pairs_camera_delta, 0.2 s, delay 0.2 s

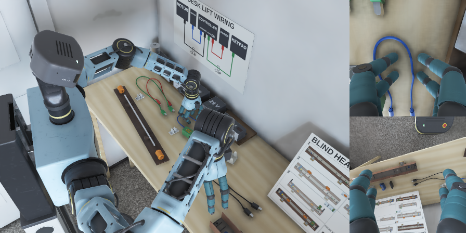R 82 175 864, 0 69 72, -37 -67 64, 112, tips 19 -66 131, 19 66 131, -19 66 131, -19 -66 131. L 74 2 1558, 0 69 72, 80 -44 42, 31, tips 18 24 131, 19 -23 131, -19 -24 131, -19 24 131. Base. Camera 1142, 0 -69 -72

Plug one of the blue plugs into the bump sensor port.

R: position x=+0 y=+0 z=+0 index index_x=+0 index_y=+0 index_z=+0 middle middle_x=+0 middle_y=+0 middle_z=+0 ring ring_x=+0 ring_y=+0 ring_z=+0 | L: position x=+0 y=-31 z=-32 grip=-1 thumb thumb_x=+0 thumb_y=-1 thumb_z=+0 index index_x=+0 index_y=+0 index_z=+0 middle middle_x=+0 middle_y=+1 middle_z=+0 ring ring_x=+0 ring_y=-1 ring_z=+0 | base forward=+0 left=+0 turn_left=+0.0
